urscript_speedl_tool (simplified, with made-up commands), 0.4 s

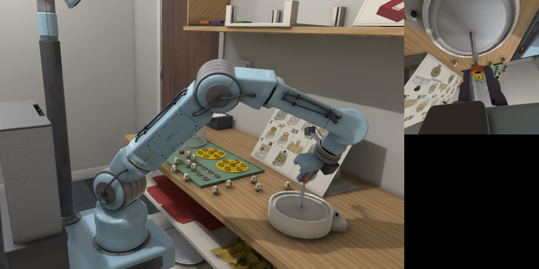R 310 365 827, -23 87 44, -88 0 -47, 22. Base. Camera 514, 1 30 96, 100 -4 0

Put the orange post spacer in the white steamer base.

speedl(in_tool([0.018, 0.000, 0.034, 0.00, 0.00, 0.00]), a=5)
rq_move(195)
set_base([0.000, 0.000, 0.000])
